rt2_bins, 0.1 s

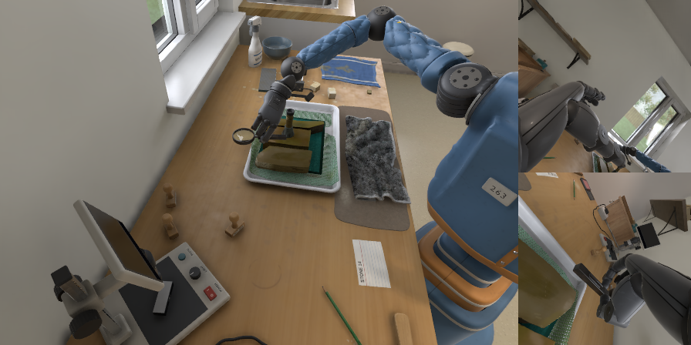R 452 -588 120, 39 -23 -89, 73 67 14, 2, tips 17 32 107, 25 56 109, 6 45 63, -13 42 57. L 402 174 387, -30 -95 9, -92 26 -28, 96, tips 17 13 122, 29 -106 123, 6 -107 125, -18 -107 121. Camera 878 -19 705, -42 -55 -72, -81 58 2

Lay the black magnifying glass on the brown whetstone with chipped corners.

0 115 136 128 128 128 121 255 128 128 128 128 128 128 128 128 128 128 128 128 128 128 128 128 128 128 0 128 128 128 128 128 128 128 128 128 128 128 128
